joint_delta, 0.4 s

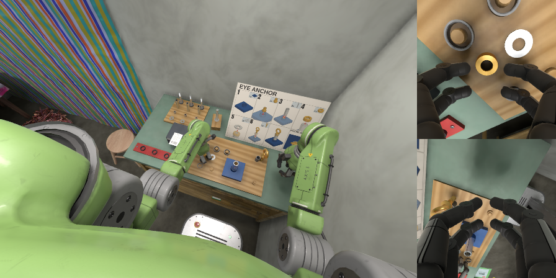R joints 2 -36 84 58 130 134 -74, 436 -207 182, 1 0 -100, -93 -38 -1, 10, tips 18 -13 147, 18 13 147, -18 13 147, -18 -13 147. L joints -2 -26 76 28 28 -93 81, 450 182 20, 0 0 -100, -62 -78 0, 41, tips 18 29 130, 18 -28 130, -18 -28 131, -18 29 130. Torso joints 818. Base. Camera 96 21 849, 48 16 -86, 32 -95 0

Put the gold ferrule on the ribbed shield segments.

Rt500500500i500500500m500500500r500500500 L501516474493491524489501i500500500m500500499r500500500 B500500500
